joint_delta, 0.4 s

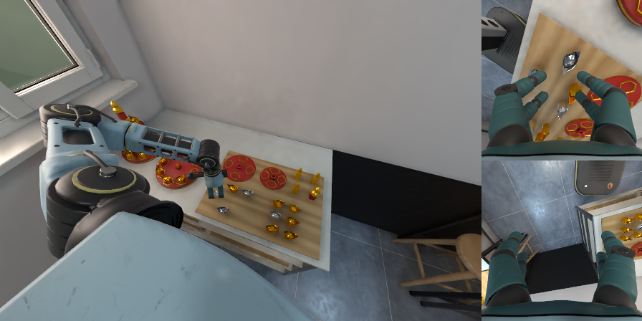R joints 137 102 -113 134 -80 113 126, 300 -368 1121, 0 0 -100, 0 100 0, 112, tips 19 -66 131, 19 66 131, -19 66 131, -19 -66 131. L joints 52 84 -86 131 -117 68 95, 308 305 868, 0 0 -100, 73 68 1, 43, tips 19 30 131, 19 -30 131, -19 -30 131, -19 30 131. Torso joints 762. Base. Head 36 52. Camera 112 44 1455, 50 36 -79, 59 -81 0

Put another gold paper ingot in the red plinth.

R501500502500502502500500t500500500i500500500m500500500r500500500 L560252452483456612616501t500500500i500500500m500500500r500500500 T499 B500500500 E500500
